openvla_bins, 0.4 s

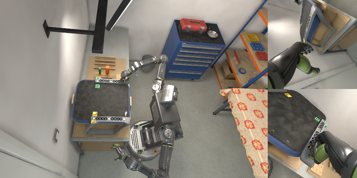R -97 -80 1722, -14 61 78, -97 6 -22, 0, tips 18 34 107, 19 54 108, 7 44 66, -10 41 59, -22 41 53. L -144 498 1308, -68 46 57, 14 84 -52, 73, tips 15 -3 125, 21 -91 126, 4 -91 125, -13 -91 122, -27 -92 108. Base. Camera 2486, 13 -52 -84

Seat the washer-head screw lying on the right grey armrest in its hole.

127 130 131 128 128 128 0 128 128 128 128 128 128 128 128 128 128 128 128 128 128 128 128 128 128 128 128 128 194 128 128 128 128 128 128 128 128 128 128 128 128 128 128 128 128 128 128
